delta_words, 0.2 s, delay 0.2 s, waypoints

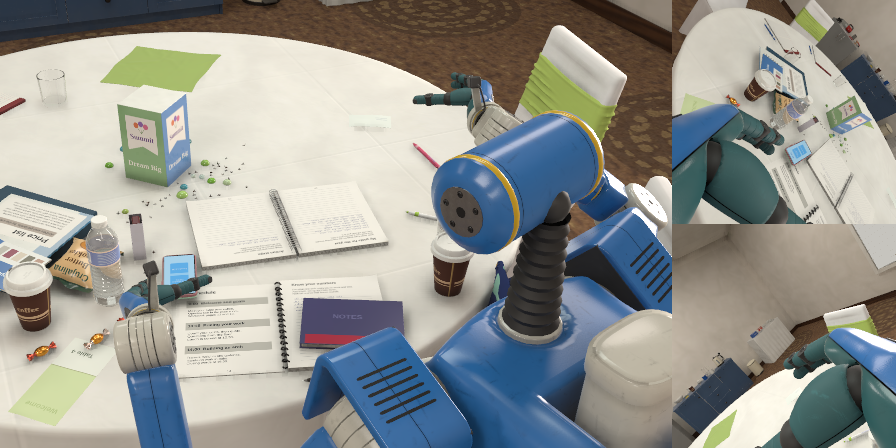R 203 677 1462, -75 16 64, 65 0 76, 96, tips 15 -12 123, 21 106 124, 4 106 125. L -225 838 1084, 47 19 86, 83 -42 -36, 96, tips 15 12 123, 21 -106 124, 4 -106 125. Base. Camera 1198, 1 55 83, 100 -3 0

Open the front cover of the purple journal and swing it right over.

R right 2 near 1 tipaway 0 L right 2 up 1 near 1 tipaway 0 B541537482
